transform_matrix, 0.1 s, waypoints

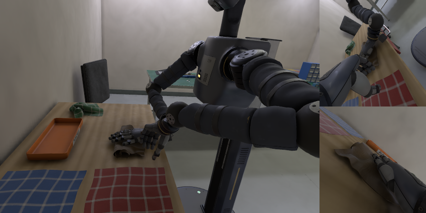R 425 11 758, 45 4 -89, 89 7 46, 29, tips 56 104 74, 27 143 97, 4 153 102, -18 145 97, -40 123 85. L 350 197 883, 26 0 -97, -7 100 -1, 44, tips 15 -17 124, 21 -76 125, 4 -76 125, -13 -76 122, -28 -79 109. Base. Camera 460 771 1279, -19 -91 -36, -98 16 9
right matrix: -0.084 0.887 0.455 0.425 0.996 0.074 0.041 0.011 0.003 0.457 -0.890 0.758; gripper: 0.029; thumb: 0.056 0.104 0.074; index: 0.027 0.143 0.097; middle: 0.004 0.153 0.102; ring: -0.018 0.145 0.097; little: -0.040 0.123 0.085
left matrix: -0.963 -0.073 0.260 0.350 -0.074 0.997 0.005 0.197 -0.259 -0.014 -0.966 0.883; gripper: 0.044; thumb: 0.015 -0.017 0.124; index: 0.021 -0.076 0.125; middle: 0.004 -0.076 0.125; ring: -0.013 -0.076 0.122; little: -0.028 -0.079 0.109
base: 0.000 0.000 0.000

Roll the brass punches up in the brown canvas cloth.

right matrix: -0.085 0.891 0.446 0.446 0.996 0.075 0.040 0.011 0.003 0.448 -0.894 0.758; thumb: 0.056 0.103 0.075; index: 0.027 0.142 0.097; middle: 0.005 0.153 0.102; ring: -0.018 0.145 0.098
left matrix: -0.960 -0.075 0.268 0.351 -0.077 0.997 0.003 0.196 -0.268 -0.018 -0.963 0.883; gripper: 0.043; middle: 0.004 -0.077 0.125; little: -0.028 -0.078 0.109
base: -0.001 0.000 0.000
